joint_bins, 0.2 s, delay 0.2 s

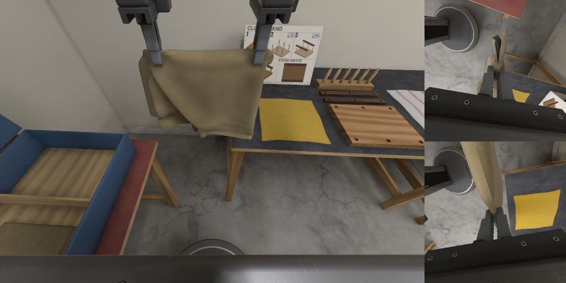R joints 147 6 -121 89 -71 57 76, 487 -98 413, 0 -1 -100, 100 0 0, 8. L joints 147 9 -121 91 -72 56 76, 484 115 414, -1 0 -100, 100 1 -1, 8. Torso joints 696. Base. Head 0 52. Camera 127 0 577, 61 0 -79, 0 -100 0

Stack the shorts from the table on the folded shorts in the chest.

129 129 129 130 128 128 129 15 129 129 129 130 128 128 129 15 128 128 128 136 128 128
